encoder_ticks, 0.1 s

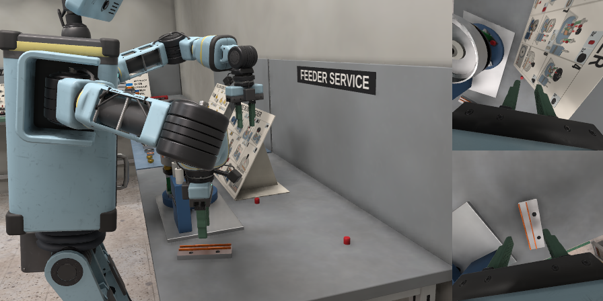R joints 87 57 -107 137 -114 77 100, 261 -224 68, -1 0 -100, -29 -96 0, 61. L joints 115 25 -107 89 106 -81 -21, 482 115 245, 0 0 -100, 99 15 -1, 31. Torso joints 515. Base. Camera 101 -1165 494, 23 94 -24, 97 -25 -6
3034,2697,826,3609,756,2922,3191,61,3361,2333,829,3063,3258,1126,1807,31,515,0,0,2048

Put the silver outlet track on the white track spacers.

3013,2722,810,3608,723,2905,3177,61,3361,2333,829,3062,3258,1125,1807,31,515,0,0,2048
